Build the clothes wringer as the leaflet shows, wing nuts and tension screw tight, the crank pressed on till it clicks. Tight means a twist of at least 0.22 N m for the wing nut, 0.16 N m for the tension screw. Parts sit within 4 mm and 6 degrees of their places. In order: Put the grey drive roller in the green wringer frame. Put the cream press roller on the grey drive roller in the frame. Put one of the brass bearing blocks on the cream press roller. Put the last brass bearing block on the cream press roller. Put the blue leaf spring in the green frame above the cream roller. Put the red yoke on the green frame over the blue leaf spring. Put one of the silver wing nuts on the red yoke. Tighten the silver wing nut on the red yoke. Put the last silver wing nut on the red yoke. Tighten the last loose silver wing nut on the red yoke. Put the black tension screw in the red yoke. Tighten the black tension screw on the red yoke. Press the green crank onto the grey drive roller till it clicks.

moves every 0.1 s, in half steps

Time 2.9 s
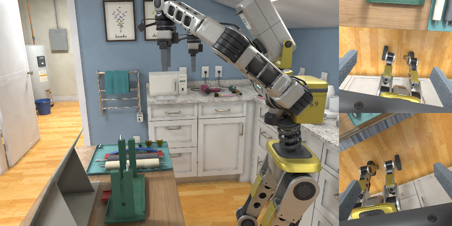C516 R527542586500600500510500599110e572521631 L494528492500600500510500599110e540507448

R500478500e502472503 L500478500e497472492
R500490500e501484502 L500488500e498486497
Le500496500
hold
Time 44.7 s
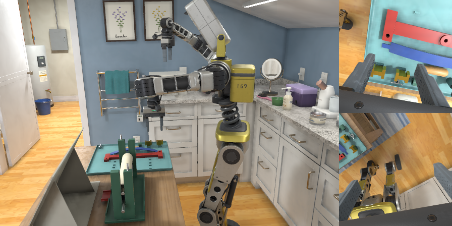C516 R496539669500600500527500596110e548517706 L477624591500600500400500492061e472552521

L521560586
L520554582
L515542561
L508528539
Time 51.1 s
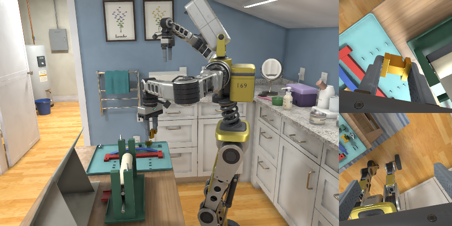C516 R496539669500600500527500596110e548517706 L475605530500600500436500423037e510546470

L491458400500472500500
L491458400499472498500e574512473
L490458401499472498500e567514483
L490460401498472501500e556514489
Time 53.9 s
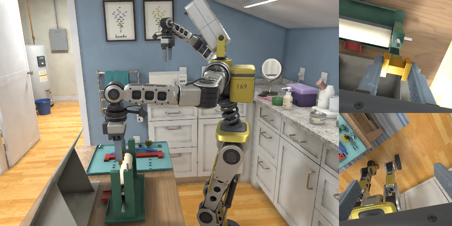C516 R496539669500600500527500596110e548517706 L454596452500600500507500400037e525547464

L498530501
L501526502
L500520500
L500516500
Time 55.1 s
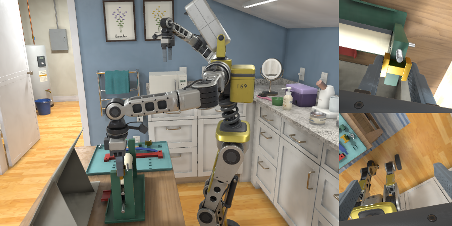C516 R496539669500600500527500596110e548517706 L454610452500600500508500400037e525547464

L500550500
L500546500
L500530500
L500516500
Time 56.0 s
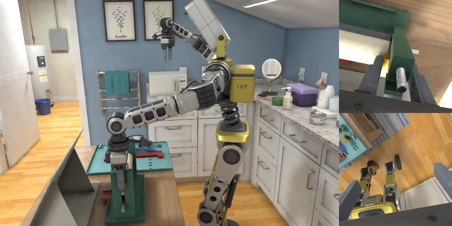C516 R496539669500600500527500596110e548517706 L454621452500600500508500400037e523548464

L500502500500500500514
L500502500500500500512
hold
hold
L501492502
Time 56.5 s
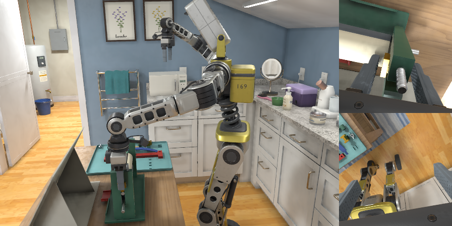C516 R496539669500600500527500596110e548517706 L454621452500600500508500400049e523548465

L501476502
L500452500
L499424498
L501414512500504500504
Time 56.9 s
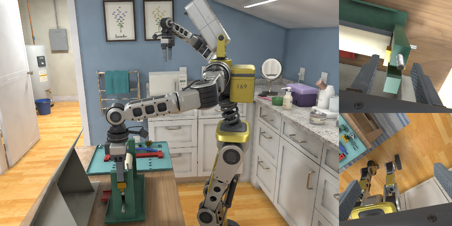C516 R496539669500600500527500596110e548517706 L454610452500600500508500400049e525547464

L501418536500510500500
L504436564499516498503
L506464587499524498500
L507482599500530500505
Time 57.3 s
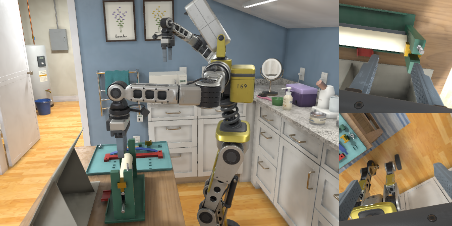C516 R496539669500600500527500596110e548517706 L454596465500600499496499400052e527547463

L508486603502530499500
L508486606502530499500
L508486606502530499500
L508488603502530499503
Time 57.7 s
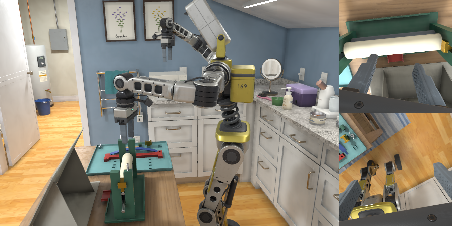C516 R496539669500600500527500596110e548517706 L456593488500600499473499404054e524546464

L508488603502530499500
L508488603502528499500
L506492604500530500500
Re500500500 L506500604500530500503e446492524
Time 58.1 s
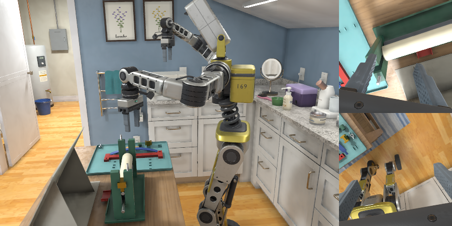C516 R496539669500600500527500596110e548517706 L458591511500600499451499413057e514546468

L508508603502530499500
L507512601502530499500
L507522601502528499500
L506530600501528502500
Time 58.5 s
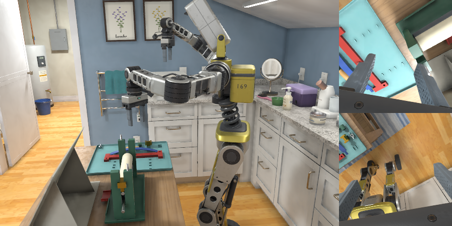C516 R496539669500600500527500596110e548517706 L459594534500600500433500426060e501545476

L508536596500528500500
L508542593500526500505
L506550590502526499500e445510557
L505554588502526499497
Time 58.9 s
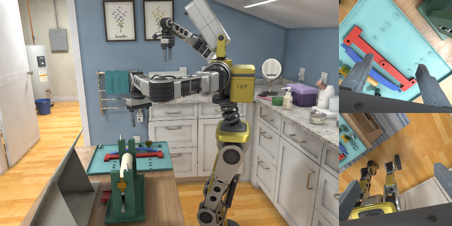C516 R496539669500600500527500596110e548517706 L461603555501600499419500442065e487547488

L505554588501526502500
L506556587501524502500
L508556586501524502500
L506556587500526500500
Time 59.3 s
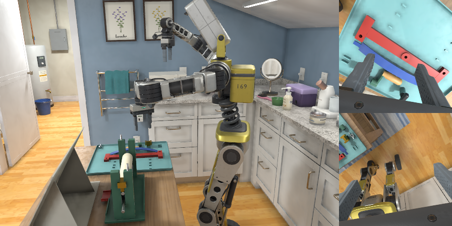C516 R496539669500600500527500596110e548517706 L462616575500600499409500458062e477553505

L506556587500526500500
L506556587503524500500
L505556585503524500500
L506554582501524502500e491522583
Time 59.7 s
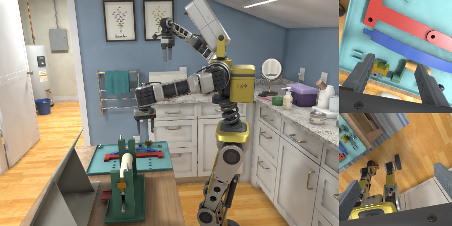C516 R496539669500600500527500596110e548517706 L464628594500600500403500477062e472560524

L506550577500522500500e497522581
L503538562500518500500
L503526542501512502500
L501514522501506502500
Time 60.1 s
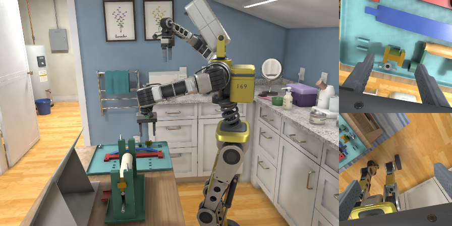C516 R496539669500600500527500596110e548517706 L465637608500600499400500491062e472565539

L500506507
hold
hold
hold
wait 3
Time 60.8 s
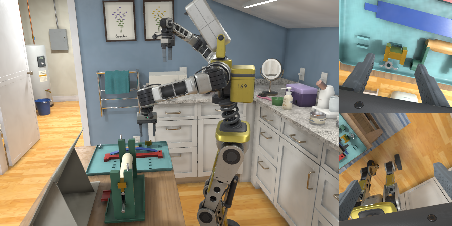C516 R496539669500600500527500596110e548517706 L465638609500600500400500491062e472565540

L502508499500502500495
L502522499500502500490
L500536500
L500542500
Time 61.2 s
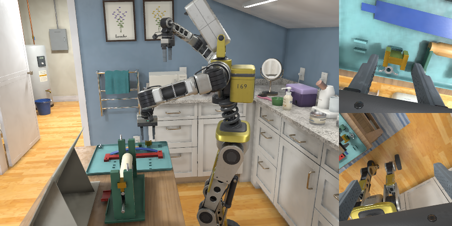C516 R496539669500600500527500596110e548517706 L465644609500600500400500492052e473568540

L500538500
L500528500
L500518500
L501512502
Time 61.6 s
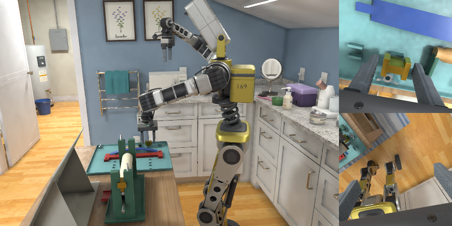C516 R496539669500600500527500596110e548517706 L465649609500600500400500492052e474571541

hold
hold
L499500498500500500460
L499500498500500500460
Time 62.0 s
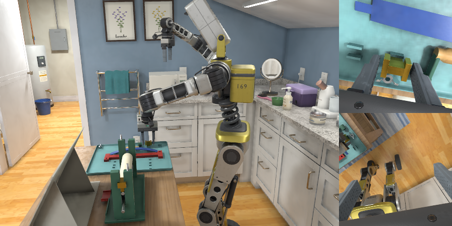C516 R496539669500600500527500596110e548517706 L465650609500600500400500492036e474571542

L500500500500500500460
L500500500500500500490
L500498500500500500490
L500490500500500500490
L500478500
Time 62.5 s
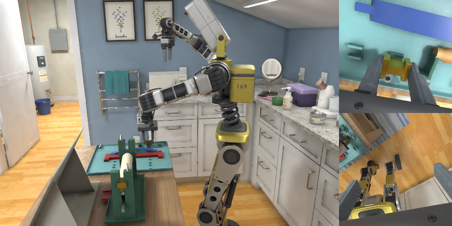C516 R496539669500600500527500596110e548517706 L465649609500600500400500492037e474571541

L498458501
L501446502
L500452500
L500466500
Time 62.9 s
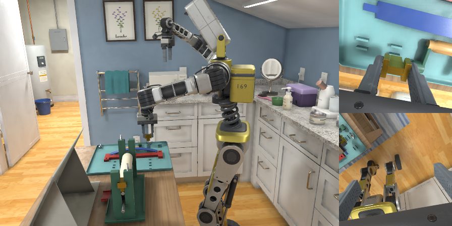C516 R496539669500600500527500596110e548517706 L465639609500600500400500492037e473566540

L500482500
L500494500
hold
hold
L499492491500504500500
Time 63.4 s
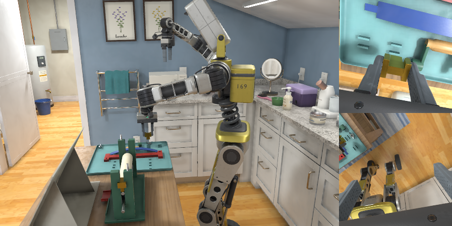C516 R496539669500600500527500596110e548517706 L465637609500600500400500493037e472565539

L496484481500510500500
L494472465502518499500
L491462450500526500500
L487454438500532500500
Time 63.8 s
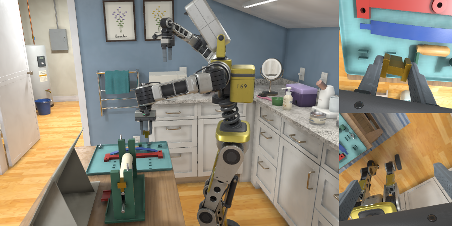C516 R496539669500600500527500596110e548517706 L463630600500600500400500509037e472561531

L486450433500536500500
L487448431500536500500
L487448431499536498500
L487448431499536498500
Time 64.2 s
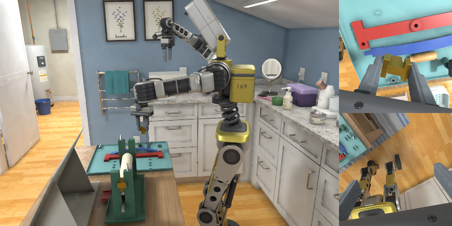C516 R496539669500600500527500596110e548517706 L460619584500600500407500536037e473554516

L487448431500536500500
L487448431500536500500
L487450431499536498500
L485450432499536498500
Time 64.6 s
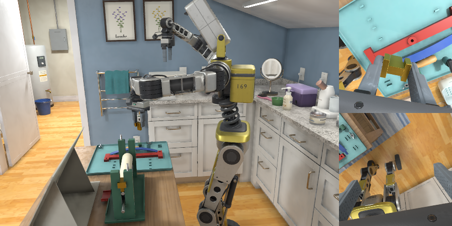C516 R496539669500600500527500596110e548517706 L457608569500600500420500561037e478548501

L485448432500536500500
L487448431500536500500
L487450431500536500500e535480453
L487456431498536501500e535478457
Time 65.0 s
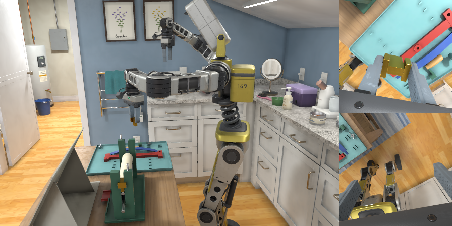C516 R496539669500600500527500596110e548517706 L454596553500600501440499580037e486544490

L488462432498536501500
L488468432500536500500
L485474432500536500500
L484486430499536498500
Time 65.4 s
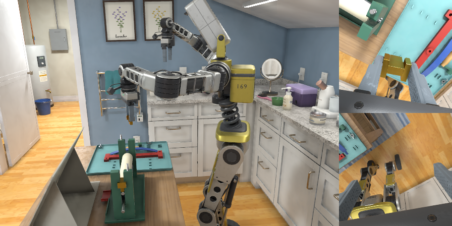C516 R496539669500600500527500596110e548517706 L451590538500600501465499594037e494542481

L485496432500536500500
L487508435498534501500
L490518443498530501500
L492518459500522500500
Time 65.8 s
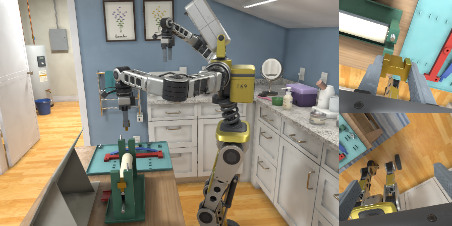C516 R496539669500600500527500596110e548517706 L449593524500600501488499599037e501544475

L495514476500512500500
L497508490500506500500
hold
hold
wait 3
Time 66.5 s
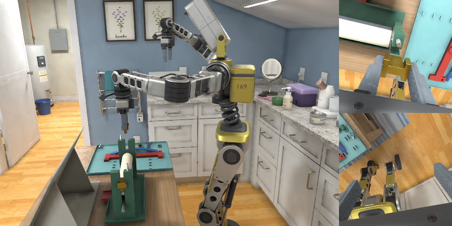C516 R496539669500600500527500596110e548517706 L448594522500600501492499600037e502545474

L500498503
hold
hold
hold
L502508499
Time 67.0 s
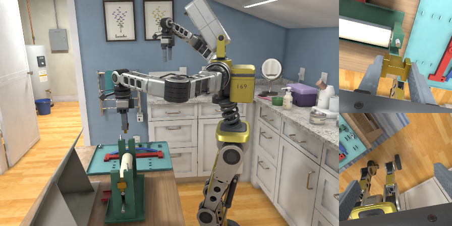C516 R496539669500600500527500596110e548517706 L448594522500600501492499600037e502545474

L503520500
L502528499499500498500
L500530500
L500526500
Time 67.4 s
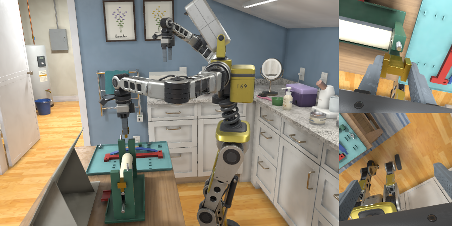C516 R496539669500600500527500596110e548517706 L448600522501600500492500600037e502546474

L500520500
L500514500
L501512502
L501514502
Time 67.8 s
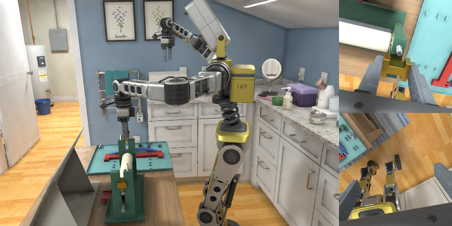C516 R496539669500600500527500596110e548517706 L448604522501600500492500600037e502547475

L500514500
L500514500
L500514500
L500514500
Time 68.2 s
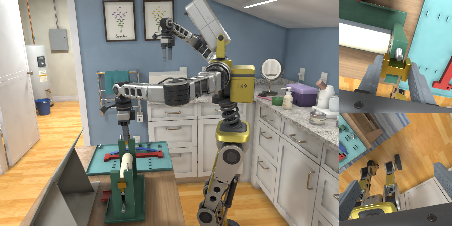C516 R496539669500600500527500596110e548517706 L448608522501600500492500600037e502548475

L500520500
L500538500
L500552500
L502546499
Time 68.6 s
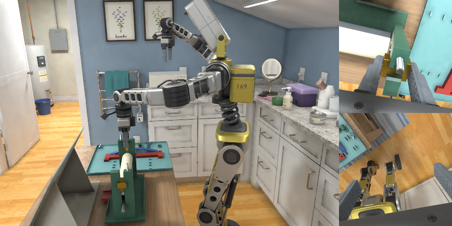C516 R496539669500600500527500596110e548517706 L448616522501600500492500600037e501550475

L500530500
L501516502e495498504
L500508500e495496504
L500504500
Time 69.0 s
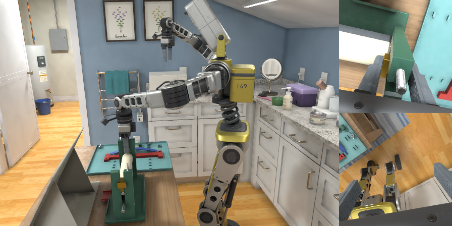C516 R496539669500600500527500596110e548517706 L448621522501600500492500600037e501550476

hold
hold
L502504499500500500514
L502504499500500500512
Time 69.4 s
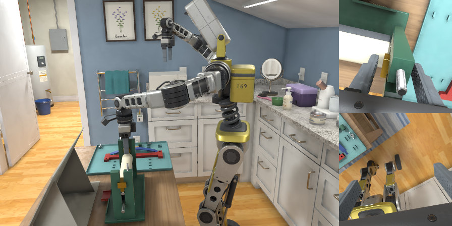C516 R496539669500600500527500596110e548517706 L448621522501600500492500600051e501550476

hold
hold
L500496500
L500484500
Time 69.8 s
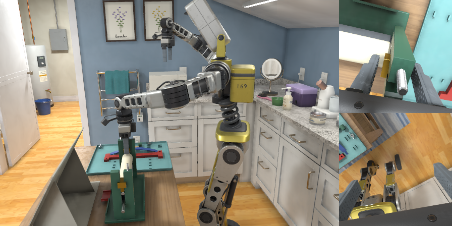C516 R496539669500600500527500596110e548517706 L448620522501600500492500600049e501550475

L500466500
L500438500
L498414504500500500503
L496406518
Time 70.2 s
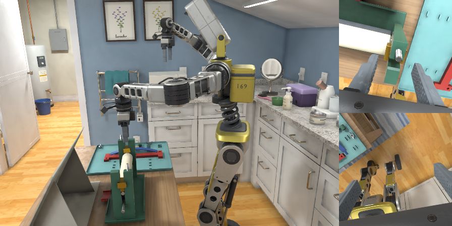C516 R496539669500600500527500596110e548517706 L448605523500600500492500600052e502547475

L493414537499500498492
L485452565
L479494587500500500500e442490552
L478524595e441496558
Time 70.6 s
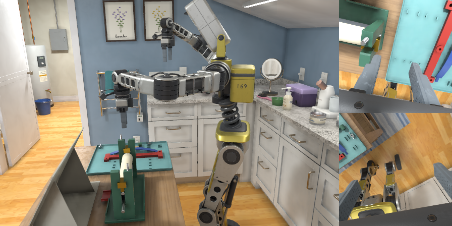C516 R496539669500600500527500596110e548517706 L445597539501600500492500600043e493544482

L477538594e443506564
L478546592e448512565
L479548590
L479552590501502502503
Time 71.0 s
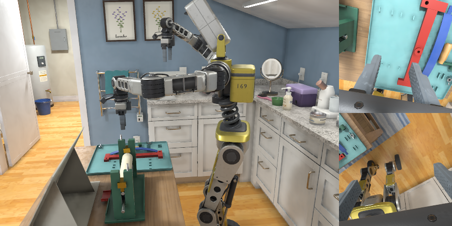C516 R496539669500600500527500596110e548517706 L440607559501600500492500600043e481547497

L480552589
L480552589
L479552587498500501496
L479550587
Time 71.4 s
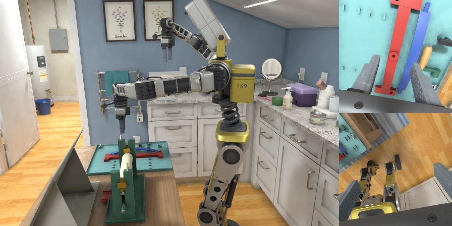C516 R496539669500600500527500596110e548517706 L435619579501600499493501600042e473552516

L480546581501500502500
L485534561
L491522536
L495510516
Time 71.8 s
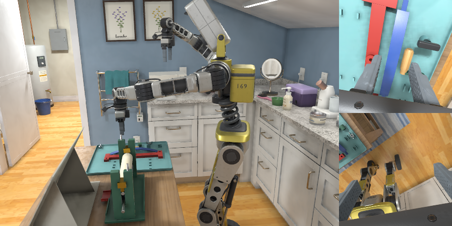C516 R496539669500600500527500596110e548517706 L433626590501600500493500600042e471557531

hold
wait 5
L499500498
hold
hold
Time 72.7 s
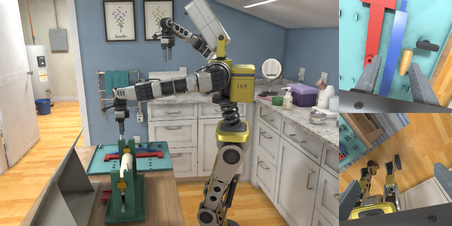C516 R496539669500600500527500596110e548517706 L432626590500600500493500600042e471557531

hold
L510510500500500500503
L523520501500500500494
L536536501
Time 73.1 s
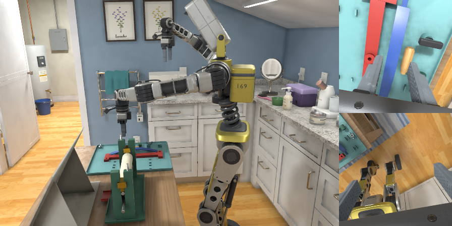C516 R496539669500600500527500596110e548517706 L435629590500600500493500600036e471558530

L547546503500500500495
L551552505500498500500
L545554504
L530554500
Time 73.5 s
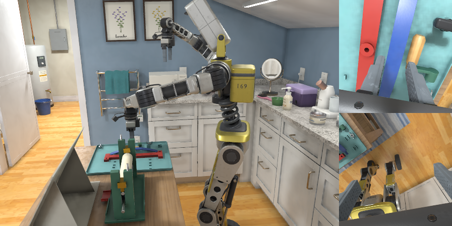C516 R496539669500600500527500596110e548517706 L446641591500600500492500600033e472563528

L514552499
L506544501
L500534500
L498522501
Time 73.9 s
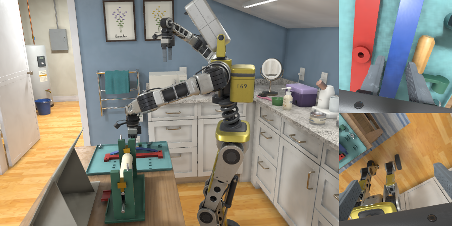C516 R496539669500600500527500596110e548517706 L447650591500600500492500600033e474568529

L500514500
L500508500
hold
hold
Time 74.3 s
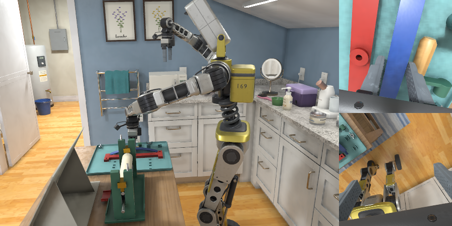C516 R496539669500600500527500596110e548517706 L447651591500600500492500600033e474570530

L500500500500500500467
hold
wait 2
L500498500
L500490500
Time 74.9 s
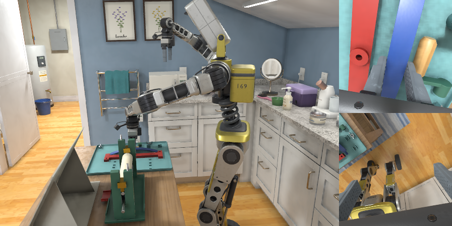C516 R496539669500600500527500596110e548517706 L447651591500600500492500600028e474569530

L500478500
L500458500
L500444500
L498450501
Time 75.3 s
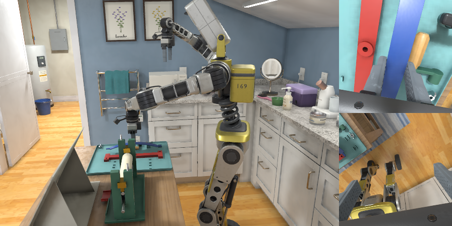C516 R496539669500600500527500596110e548517706 L447642591500600500492500600028e473565528

L500466500
L501482502
hold
hold
hold
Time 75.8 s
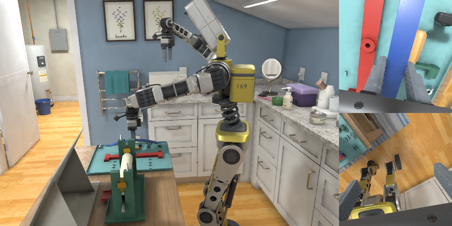C516 R496539669500600500527500596110e548517706 L447639591500600500492500600028e472563527

L500490493500496500500
L500476480500492500500
L501456464501486502500
L504442450500478500500e504464445
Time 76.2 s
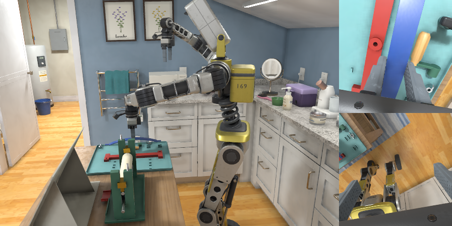C516 R496539669500600500527500596110e548517706 L447633587499600500486500599028e473561522

L503430439500474500500e509458437
L503422433499472498500e515458432
L503420433499470498500e521460433
L502420432500470500500
